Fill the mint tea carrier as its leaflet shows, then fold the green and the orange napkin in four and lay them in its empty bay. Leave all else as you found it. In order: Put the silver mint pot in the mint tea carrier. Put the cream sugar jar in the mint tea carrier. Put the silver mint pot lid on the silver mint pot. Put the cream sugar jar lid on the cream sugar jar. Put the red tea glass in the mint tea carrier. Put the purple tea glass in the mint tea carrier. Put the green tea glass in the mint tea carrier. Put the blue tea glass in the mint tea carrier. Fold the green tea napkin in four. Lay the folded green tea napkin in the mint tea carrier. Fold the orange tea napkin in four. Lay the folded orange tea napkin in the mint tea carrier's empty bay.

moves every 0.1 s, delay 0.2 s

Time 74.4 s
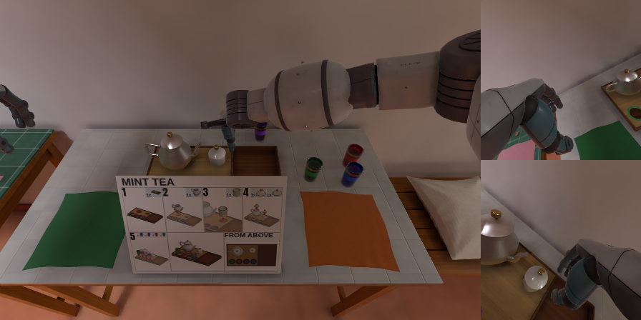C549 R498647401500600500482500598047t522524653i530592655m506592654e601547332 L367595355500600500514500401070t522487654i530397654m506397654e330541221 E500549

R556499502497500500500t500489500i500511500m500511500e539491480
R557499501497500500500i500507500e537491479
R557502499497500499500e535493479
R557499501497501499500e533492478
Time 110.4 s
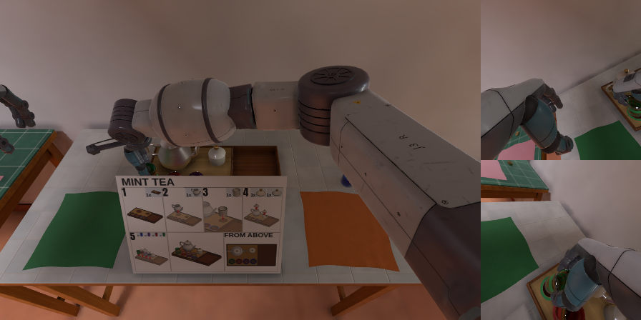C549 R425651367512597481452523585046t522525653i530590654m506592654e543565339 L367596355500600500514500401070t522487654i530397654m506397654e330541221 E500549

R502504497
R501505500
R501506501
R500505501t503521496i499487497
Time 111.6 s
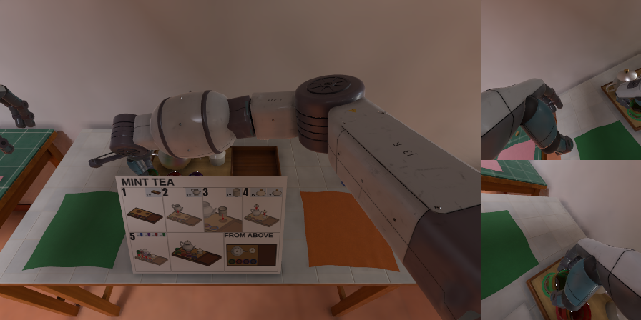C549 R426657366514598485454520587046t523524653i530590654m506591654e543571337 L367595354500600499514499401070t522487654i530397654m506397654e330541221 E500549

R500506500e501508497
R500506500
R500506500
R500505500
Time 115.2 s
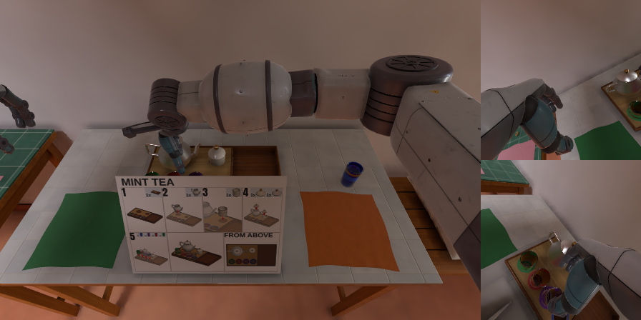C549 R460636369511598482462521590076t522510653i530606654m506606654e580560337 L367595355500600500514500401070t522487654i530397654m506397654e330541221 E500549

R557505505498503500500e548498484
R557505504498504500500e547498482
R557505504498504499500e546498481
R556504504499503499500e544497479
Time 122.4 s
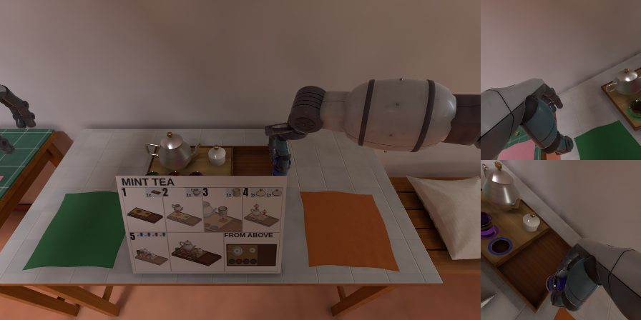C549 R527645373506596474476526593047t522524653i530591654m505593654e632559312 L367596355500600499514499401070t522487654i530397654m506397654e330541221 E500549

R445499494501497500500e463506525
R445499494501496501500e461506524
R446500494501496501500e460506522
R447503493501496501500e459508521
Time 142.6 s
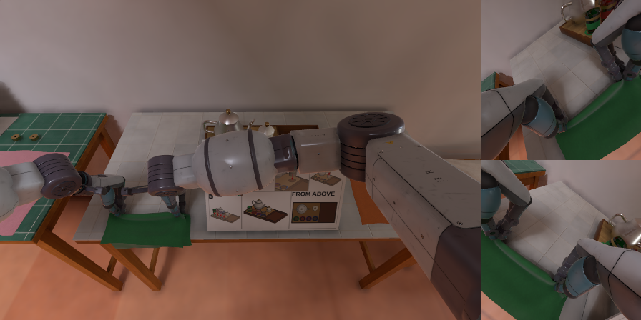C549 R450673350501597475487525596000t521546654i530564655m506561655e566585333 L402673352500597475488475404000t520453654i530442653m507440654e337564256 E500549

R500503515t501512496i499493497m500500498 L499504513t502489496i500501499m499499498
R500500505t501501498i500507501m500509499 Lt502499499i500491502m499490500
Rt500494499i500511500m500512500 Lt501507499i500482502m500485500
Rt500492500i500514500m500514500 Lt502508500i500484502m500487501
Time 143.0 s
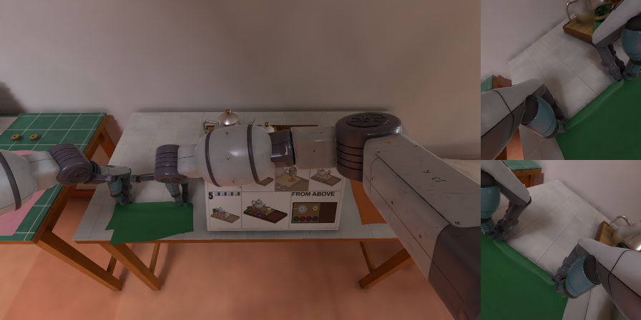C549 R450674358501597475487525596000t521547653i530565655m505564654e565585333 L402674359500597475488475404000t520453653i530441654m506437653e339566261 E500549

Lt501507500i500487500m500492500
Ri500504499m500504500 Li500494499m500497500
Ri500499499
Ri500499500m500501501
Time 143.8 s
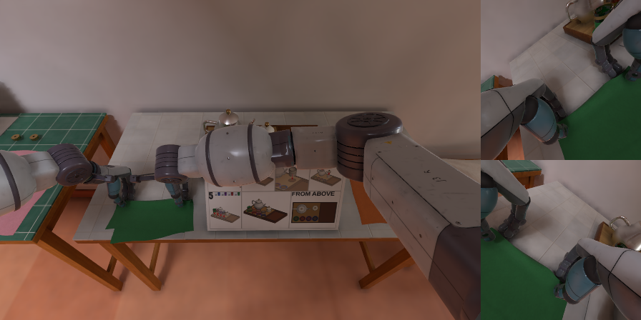C549 R450674358500597475487524596021t521537653i530579654m505578654e565585333 L402674359500597475488476404021t522462653i530421654m506421654e339566262 E500549

R500490506 L500490506
R500484507t501499500i500502500m500502500 L500484506t500502500i500498500m500498500
R500476506t501495500i500505500m500505500 L500476506t500506500i500495500m500495500
R500472504t500492500i500508500m500509500e502483506 L500472504t500509500i500492500m500492500
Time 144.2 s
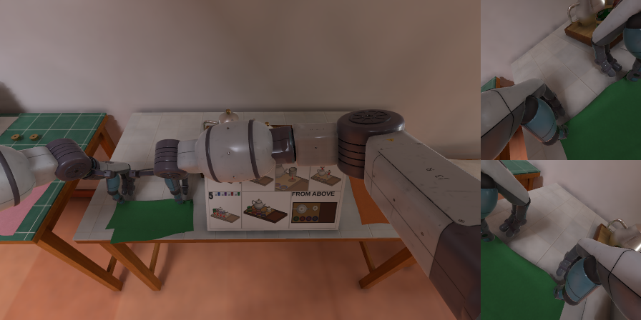C549 R450669361500597476487524596023t521536653i530580654m505579654e566583334 L402670361500597475488476404023t521463653i530420655m506420654e339565262 E500549

R500478502t500490500i500510500m500510500 L500478502t500511500i500490500m500490500
R500489501t500490500i500510500m500510500 L501490500t500510500i500490500m500490500
L501498501
L500499502
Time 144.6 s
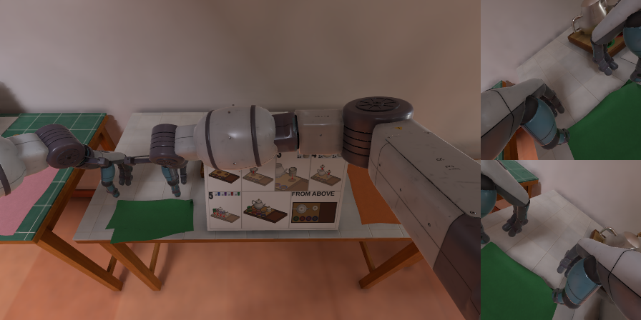C549 R450661362500597476487524596044t521526653i530591654m505590654e566578336 L402661362500597475488476404045t521475653i530409655m506409654e338562261 E500549

hold
hold
R497500495500496500500 L498500496501505500500e498495497
R494500490500491501500 L496500493501510499500
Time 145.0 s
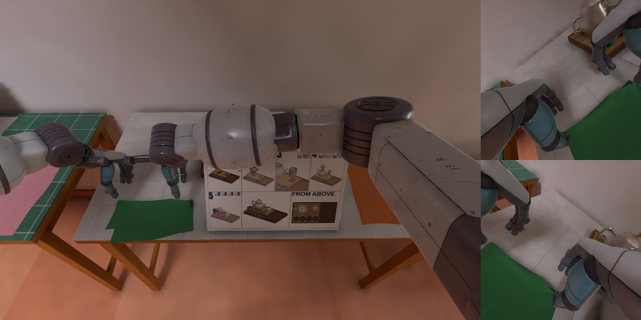C549 R450660362500597475487524596051t521523653i530594654m505594654e566578335 L402661362500597475488476404051t521478653i530406655m506406654e338562261 E500549

R491501485500486502500 L494501490501515499500
R489501482499483503500 L492502488501518499500
R488501481499482503500e501498500 L492502488501519499500
R488501481499482503500e500497501 L492501488501519498500
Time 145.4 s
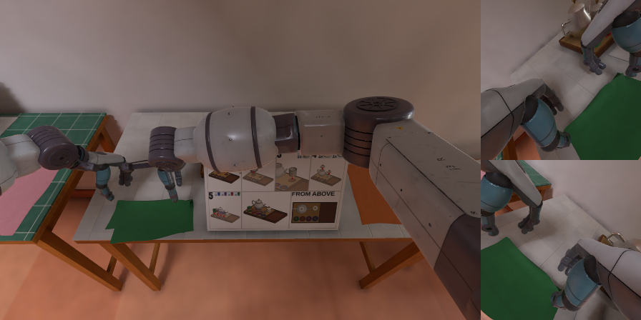C549 R446661356503597475469524592051t521523653i530594654m505594654e567578335 L400661359496597478469477408051t521478653i530406655m506406654e337560257 E500549

R488501481499482503500e499498501 L492501488501519498500
R488502480499482503500 L492503486501519498500
R487500481499482503500 L492502487501519498500
R488500481499482503500 L491502487501519499500
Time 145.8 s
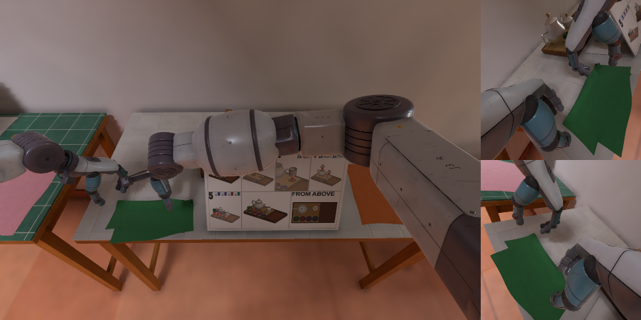C549 R442661347506597476445523580051t521523653i530594654m505594654e566577336 L396662354492598481443480420051t521478653i530406655m506406654e335558253 E500549

R488501481499482503500 L491502488501519499500
R488501480499482503500e495498501 L492501488501519499500
R488501480499482503500e493497501 L492501488501519498500
R488501481499482503500e492498501 L492502488501519498500
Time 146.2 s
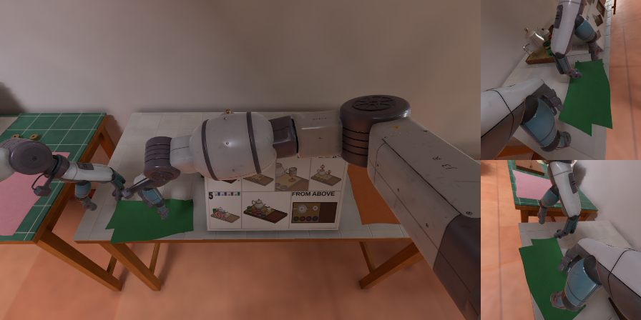C549 R437662339509597477424521562051t521523653i530594654m505594654e565577336 L393662348488598486423482439051t521478653i530406655m506406654e334557250 E500549

R488502481499482503500 L492503488501519499500
R488502481499483503500 L493503489501519499500
R489503483499483503500 L494503491501519499500
R490505485499482503500 L494505491501519499500
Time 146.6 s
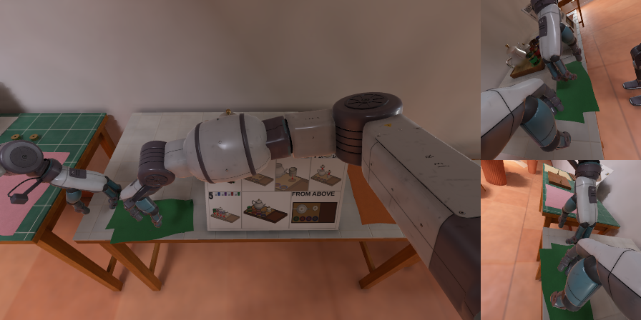C549 R432662331511597479410519540051t521523653i530594654m505594654e561577336 L390663344487599492408485462051t521478653i530406655m506406654e334557248 E500549

R492509486499482502500 L493509490501519499500
R493512487499483502500e489505499 L493512490501518499500
R495515491499486502500e491507498 L495514493500515499500
R497514496499489502500e494508497 L497515496500512500500
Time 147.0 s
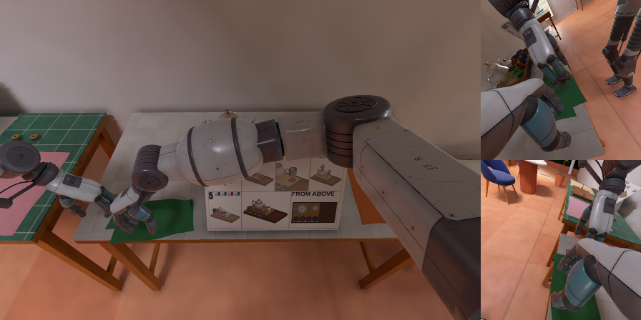C549 R428666325513597482402516514051t521523653i530594654m505594654e556579336 L387667340487599498401487489051t521478653i530406655m506406654e334559249 E500549

R499510499499494501500 L499510499
L500505499500502500500
R500501499
R500500499
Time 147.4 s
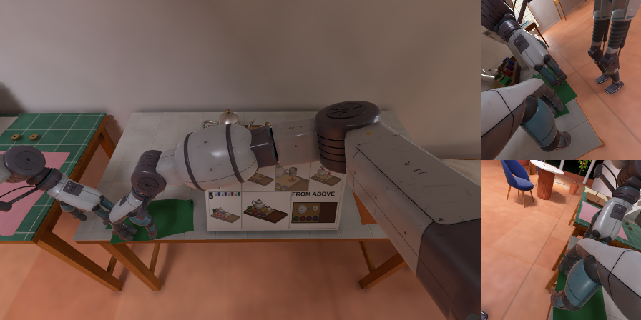C549 R427670324514597482401514504051t521523653i530594654m505594654e555581335 L386671339488599500401488500051t521478653i530406655m506406654e335561250 E500549

hold
L500500501
hold
hold
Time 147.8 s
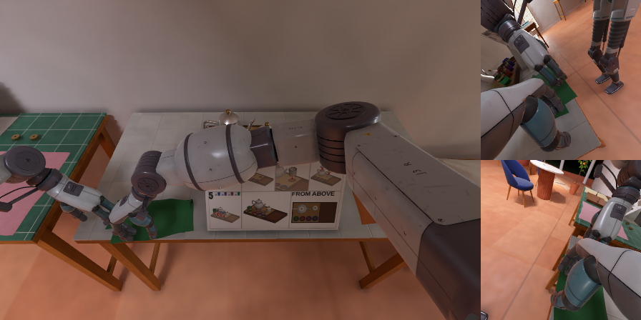C549 R427670324513597482401514504051t521523653i530594654m505594654e555581335 L386671339488599500401488500051t521478653i530406655m506406654e335561251 E500549

R500502499 L499502499
R500506498 L498506497
R501509497 L498509496
R501509498 L499509498
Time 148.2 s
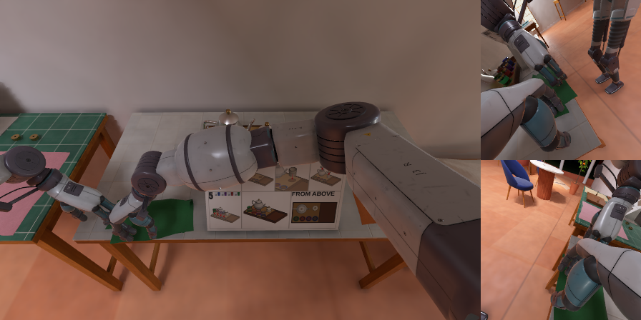C549 R427671323513597482401514504051t521523653i530594654m505594654e554582335 L386672338488599500401488500051t521478653i530406655m506406654e335561251 E500549

R501507499 L500506499
R500505499 L500504500
R500503499 L499503500
R500502499
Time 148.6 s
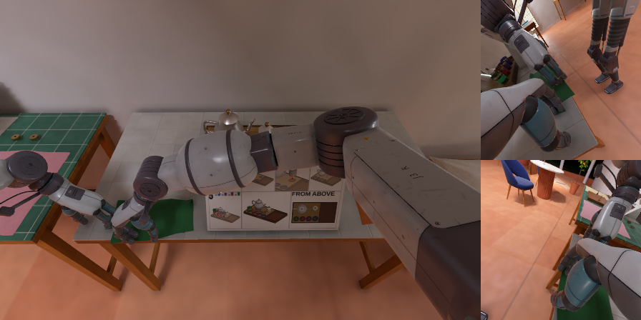C549 R427674323513597482401514504051t521523653i530594654m505594654e554584334 L385675338488599500401488500051t521478653i530406655m506406654e335562251 E500549

R501503500 L499503500
hold
Rm501501501 L500502499
R500502500 L500502497
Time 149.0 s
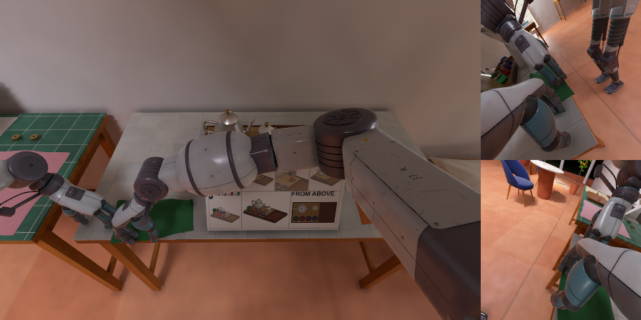C549 R427675323513598482401514504051t521523653i530594654m505593654e554584334 L385676338488599500401488500051t521478653i530406654m506406654e335563252 E500549

L500502494
L501502492
Rm500502502 L501502490
L502502489
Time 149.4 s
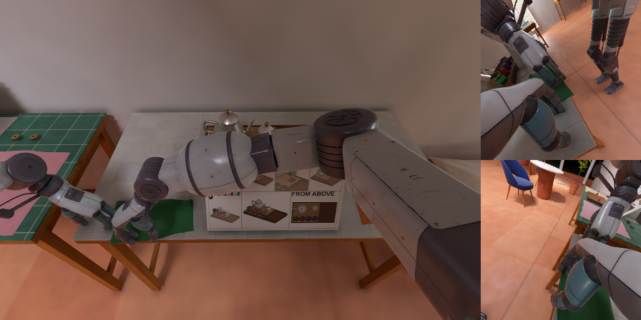C549 R427675323513598482401514504051t521522653i530594654m506593654e554584334 L386676336488599500401488500051t521478653i529407654m506406654e335562250 E500549

L502502488i501499501m500500501
L502502488i501498501
Rm500503501 L502502488
L502503489
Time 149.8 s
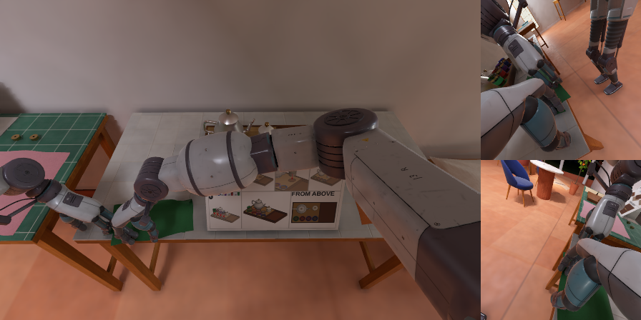C549 R427675323513598482401514504050t521522653i530594654m506593654e554584334 L386675332488599500401488500051t521478653i530408655m506406655e334561247 E500549

R501502500 L501503490
L501502490
R500502500 L501502492i500497500
Rm499503501 Lm500499500
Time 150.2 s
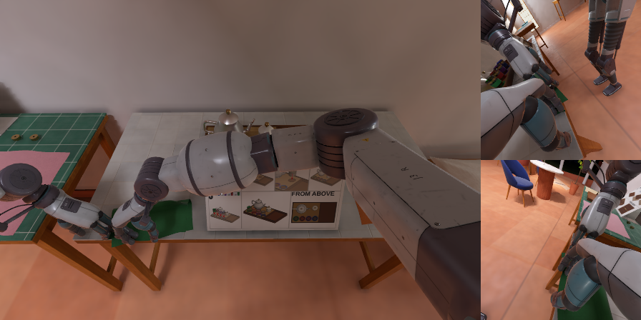C549 R427675323513598482401514504051t521522653i530594654m506593654e555584334 L387675327488599500401488500051t521478653i530407655m506407655e333559244 E500549

hold
hold
R501493500m500504501 L499492500m500498500
R502484501 L498482502
R505478503m500501500 L499477513i500501500
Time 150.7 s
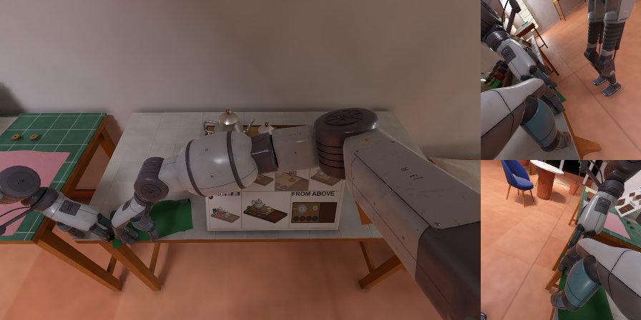C549 R427674322513598482401514504051t521522653i530594654m505594655e555584334 L387675326488599500401488500051t521478653i530405655m506407655e333559243 E500549

R508479503m500498499 L501479523
R511481506m500497499 L504481536m500501500
R512483507e512486504 L505483543i500501500
R512486508 L504487538
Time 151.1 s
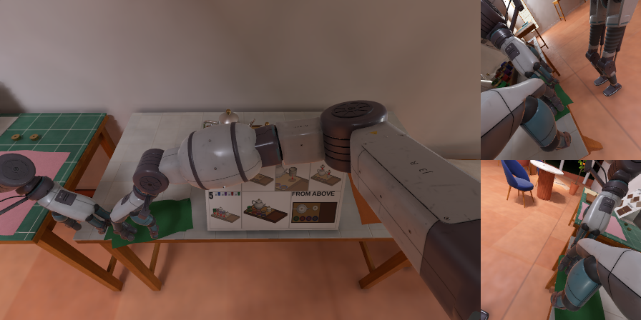C549 R430666324513598483401514504052t521522653i530594654m505595655e559579336 L387666333488599500401488500052t521478653i530406655m506406655e333559247 E500549

R509488506 L503491526
R505492502 L502495513
R502496500 L501497504
R501499500
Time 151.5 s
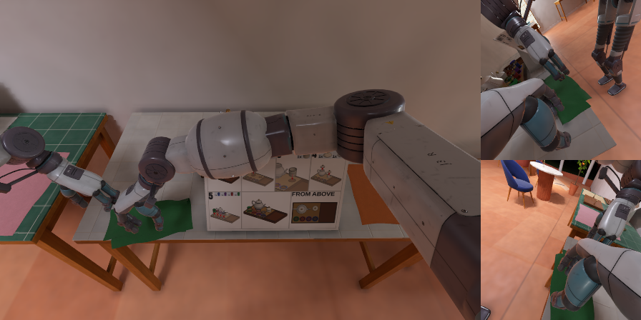C549 R434660326513597482401514504051t521522653i530594654m505594654e563575336 L389661347488599499401488500051t521478653i530406655m506407655e336562254 E500549

L499501500
hold
hold
R497504503505496503500t500498500i500502500m500502500 L511501505499497498500t500502500i500498500m500498500
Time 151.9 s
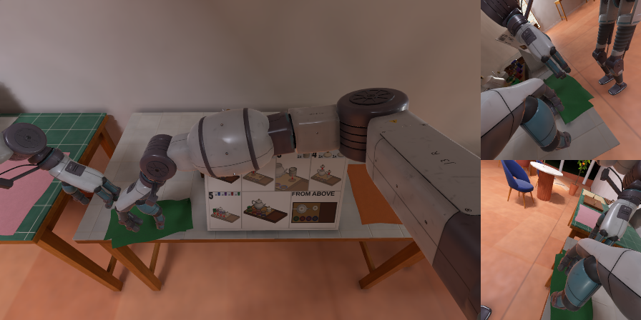C549 R435659326513597482401514504051t521522653i530594654m505594654e564575337 L389660348488599500401488500051t521478653i530406655m506407655e336562255 E500549

R494508505510493506500t500495500i500505500m500505500 L522503511498494496500t500505500i500495500m500494500e505505514
R494511506512491507500t500494500i500505500m500506500 L533505516496491494500t500506500i500494500m500494500e508509520
R494511508513491508500i500504500 L540506520496489493500t500504500i500496500e510512522
R495510508513491508500 L544508518496488493500
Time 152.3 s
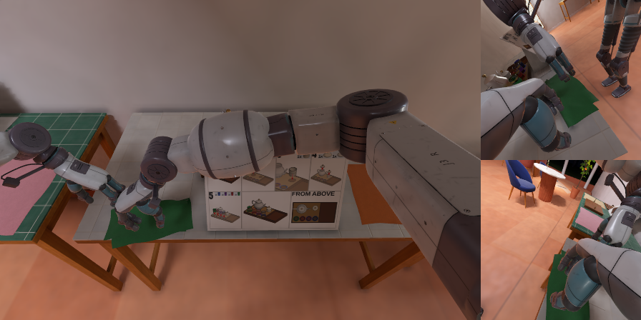C549 R433661328509599492400509499057t521519653i530597654m505597654e564576337 L395661350492600497401492494058t521481653i530403655m506403655e338564260 E500549

R495510507511492507500 L544510514496488493500
R494509509507495504500 L542511506498492495500
R494508511 L538512499
R495508511 L529512495
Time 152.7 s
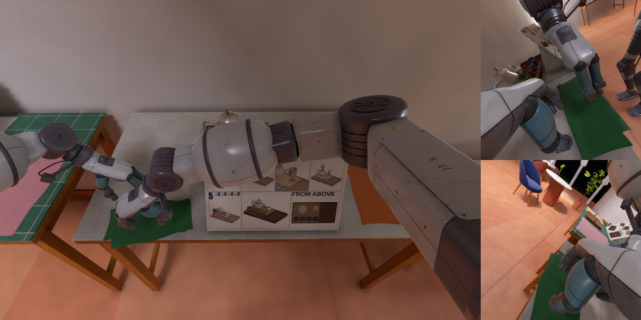C549 R430666332499600509401500487063t521516653i530600654m505600654e565579335 L414665357503599490403501478063t521483653i530400655m506400655e342570267 E500549

R496508510e494500500 L521509495e504503506
R498505507 L511504497
L504502498
R500501500 L501502498
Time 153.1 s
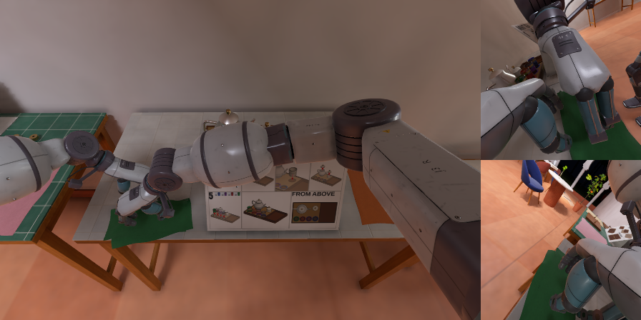C549 R428669337498599510401500486063t521516653i530600654m505600654e562579335 L425669356504599490403501477063t521483653i530400655m506400655e344572270 E500549

hold
hold
hold
R500502499 L500502499
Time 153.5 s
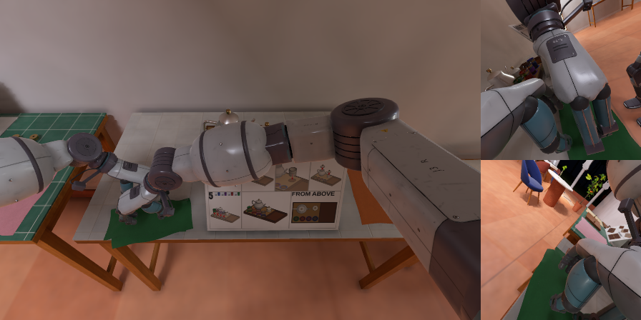C549 R428669337498599510401500487063t521516653i530600654m505600654e562579335 L426669355504599490403501477063t521483653i530400655m506400655e344572270 E500549

R501509497 L501509496
R501515494501501500500 L501516494
R501516495 L501517495
R500511498501501501500 L500513498
